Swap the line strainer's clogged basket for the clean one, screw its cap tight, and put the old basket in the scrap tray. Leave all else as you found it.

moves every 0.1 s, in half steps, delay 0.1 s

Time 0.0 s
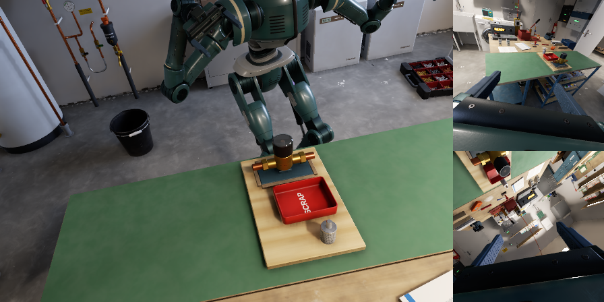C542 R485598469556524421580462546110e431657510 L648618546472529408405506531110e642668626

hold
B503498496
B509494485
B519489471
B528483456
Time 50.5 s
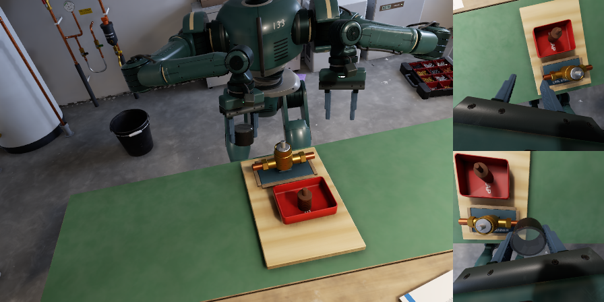C542 R494649422492597477412483455057e427608453 L562644427496594465404506527051e629620471

R588506520508468513500e588466484 L603486502500484494500
R586510520508468513500e595470489 L580490501499488496500
R583516518508470513500 L552494501499492496500
R555534513506480508500 L523496500
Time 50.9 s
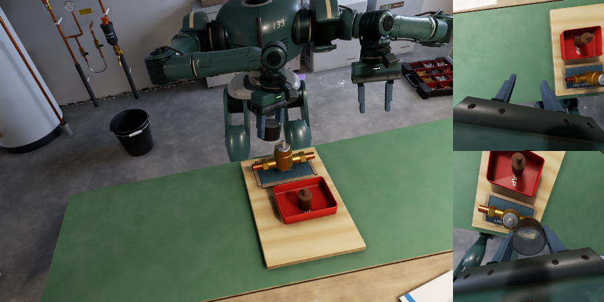C542 R513651426487597480427477435057e446603449 L583641427504594465402510516051e639619485

R525548507503490503500
R508546503
R502538501
R500528500
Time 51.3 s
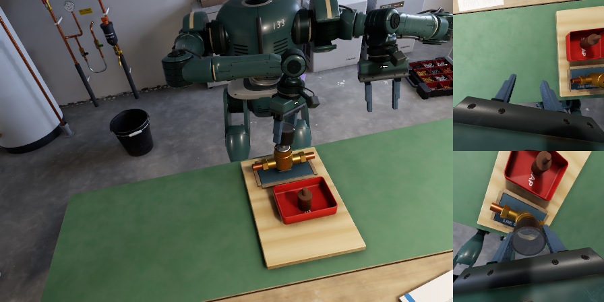C542 R521659428484597482435476428057e455606448 L585641427506594466402511515051e639619486

R498520499
R494510494
R489504488501500498500
R489504490506500494500
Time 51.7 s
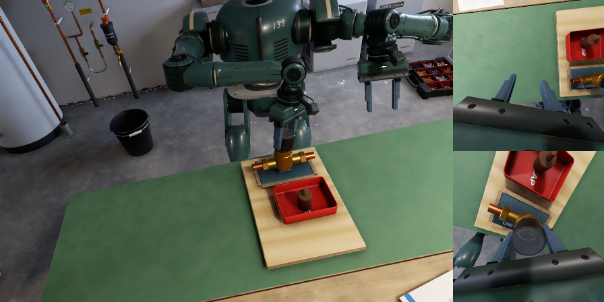C542 R520663427484597482435476428057e454608448 L585641427506594466402511515051e639619486

R493504491512500489500
R492506493517500487500
R494506494518500485500
R495506496515502486500
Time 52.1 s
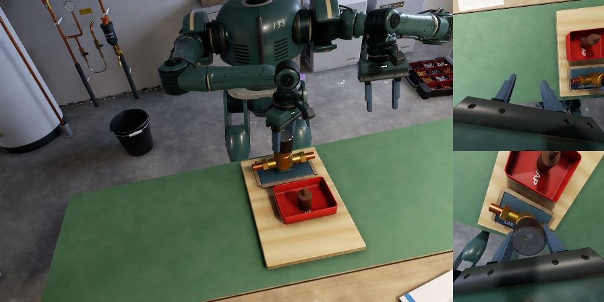C542 R520664427492599491434488426057e450611448 L586641428506594465402511515051e639619486

R497506497512502489500
R498508499
R500508500
R500506500
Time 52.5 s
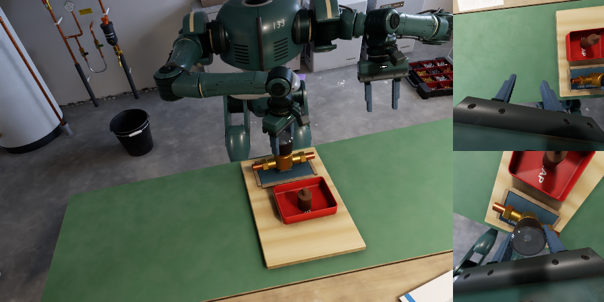C542 R520665426501600500433501425057e447615448 L585641427506594465402511515051e639619486

hold
hold
R500504500500522500500
R500504500500546500500
